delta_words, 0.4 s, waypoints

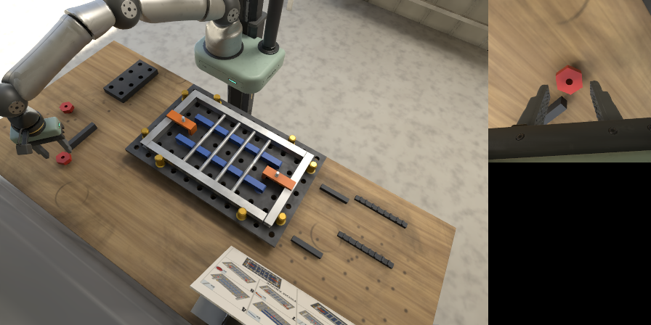R -512 745 435, 0 100 0, -94 0 -34, 52. Base. Camera 807, 6 87 49, 100 -7 0

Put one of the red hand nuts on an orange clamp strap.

R right 1 down 41 ccw 1 B500500500
